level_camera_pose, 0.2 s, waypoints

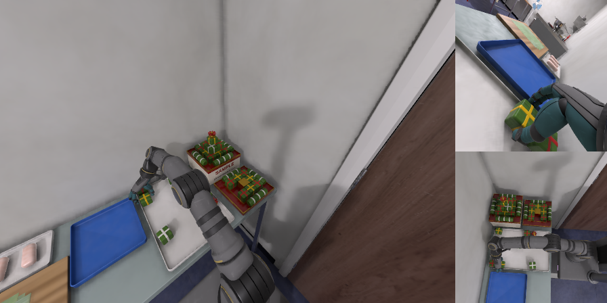R -378 583 432, 0 100 0, -78 0 -63, 53, tips 13 7 105, 18 72 105, 3 72 105. Base. Camera 620, 0 59 80, 100 0 0
R406646358500600500422500437053t500500500i500500500m500500500 B500500500

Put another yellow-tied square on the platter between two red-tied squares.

R406646358500600500422500437040t500510500i500495500m500495500
